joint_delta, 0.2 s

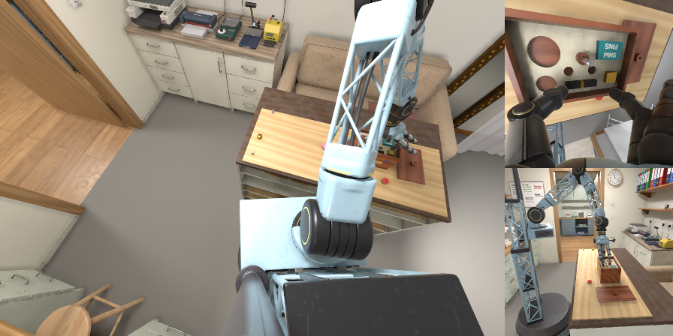R joints 9 47 -39 117 27 19 49, 466 -458 154, -11 -32 -94, -33 -88 34, 74, tips 0 -50 176, 30 125 157, 0 47 178, -30 123 159. Torso joints 662. Camera 1 200 951, 43 -2 -90, -5 -100 0

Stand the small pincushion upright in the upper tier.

R498497497500498503500501t500500500i500500500m500500500r500503498
